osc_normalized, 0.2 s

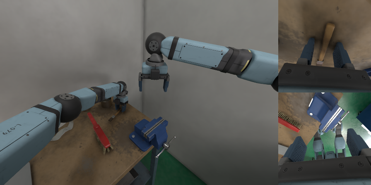R 588 -44 315, 0 0 -100, 0 -100 0, 94. L 801 160 16, -16 7 -98, -44 -90 0, 45. Camera 157 3 549, 85 3 -52, 3 -100 0

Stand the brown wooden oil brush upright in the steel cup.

[0.000, 0.000, 0.000, 0.000, 0.000, 0.000, -1.00, -0.001, -0.001, -0.002, 0.000, 0.000, 0.000, 0.89]
